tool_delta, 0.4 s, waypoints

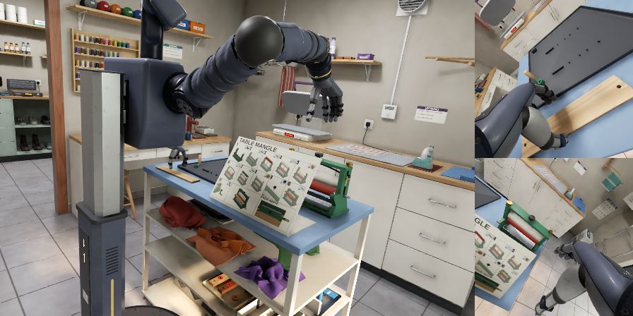R 269 83 961, 0 100 0, 71 0 71, 96, tips 15 -12 123, 21 106 124, 4 106 125, -13 107 122, -28 104 102. L -269 448 1511, 1 100 2, -65 2 -76, 68, tips 15 -5 124, 24 -88 125, 6 -89 125, -10 -40 66, -21 -39 60. Base. Camera 499, 2 24 97, 100 -10 0

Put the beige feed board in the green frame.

R500500500t500500500 L502502537500500499501t500500500i500500500m500500500r500500500l500500499 B500500500
